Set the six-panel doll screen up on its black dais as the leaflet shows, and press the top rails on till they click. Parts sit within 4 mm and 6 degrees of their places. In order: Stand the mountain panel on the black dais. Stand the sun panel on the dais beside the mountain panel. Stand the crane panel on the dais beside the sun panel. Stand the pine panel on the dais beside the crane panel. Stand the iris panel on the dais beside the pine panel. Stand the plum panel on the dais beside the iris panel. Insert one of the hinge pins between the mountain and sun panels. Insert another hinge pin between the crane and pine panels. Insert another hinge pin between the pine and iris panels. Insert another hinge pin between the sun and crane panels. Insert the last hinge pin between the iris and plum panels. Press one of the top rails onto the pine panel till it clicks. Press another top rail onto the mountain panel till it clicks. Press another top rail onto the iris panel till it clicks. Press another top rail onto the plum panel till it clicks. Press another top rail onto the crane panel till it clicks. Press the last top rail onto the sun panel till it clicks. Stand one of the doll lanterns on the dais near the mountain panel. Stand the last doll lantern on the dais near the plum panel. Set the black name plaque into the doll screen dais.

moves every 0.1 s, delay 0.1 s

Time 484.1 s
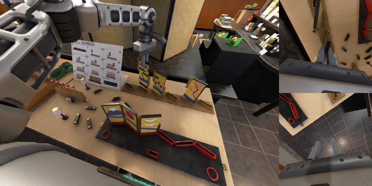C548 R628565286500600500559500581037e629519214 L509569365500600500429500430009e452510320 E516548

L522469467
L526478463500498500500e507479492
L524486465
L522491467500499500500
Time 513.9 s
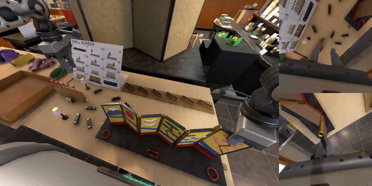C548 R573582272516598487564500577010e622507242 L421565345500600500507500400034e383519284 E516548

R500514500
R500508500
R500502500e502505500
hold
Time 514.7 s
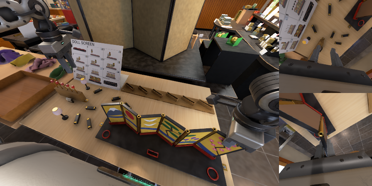C548 R573587272516598487564500577025e622510243 L421565345500600500507500400034e383519284 E516548

hold
R500498500
R500489500
R500478500
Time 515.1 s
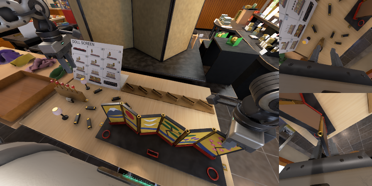C548 R573586272516598487564500577025e622509242 L421565345500600500507500400034e383519284 E516548

R500466500
R500459500
R500465500
R500475500e498489493
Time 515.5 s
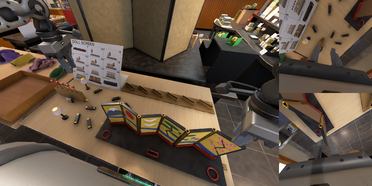C548 R573571272516598487564500577025e622504238 L421565345500600500507500400034e383519284 E516548

R500487500e498492496
hold
hold
hold
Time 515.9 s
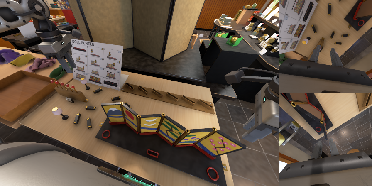C548 R573566272516598487564500577025e621502237 L421565345500600500507500400034e383519284 E516548

hold
B499500500
B490500497
B476500492
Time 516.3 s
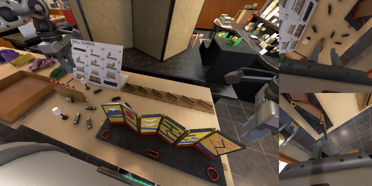C548 R573566272516598487564500577025e621502235 L421565345500600500507500400034e383519283 E516548

B463500487
B461501486
B469501489
B485500495
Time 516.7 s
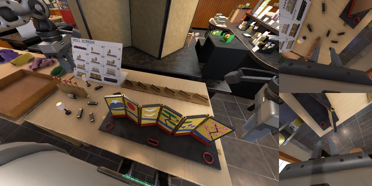C547 R573566272516598487564500577025e621502236 L421564345500600500507500400034e383520284 E516548

hold
hold
hold
hold
